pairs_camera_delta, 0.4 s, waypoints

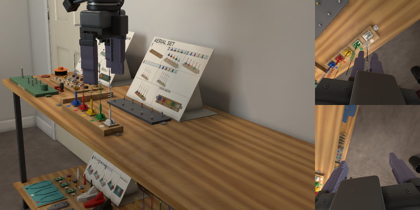R -106 -65 798, -2 96 29, -40 26 -88, 94. L -151 -138 1322, -2 96 29, -25 27 -93, 17. Base. Camera 1268, 2 -96 -29

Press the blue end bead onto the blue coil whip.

R: position x=+0 y=+0 z=+0 | L: position x=+42 y=+2 z=+33 rotation rx=+0.0 ry=+0.9 rz=+0.2 | base forward=+0 left=+0 turn_left=+0.0
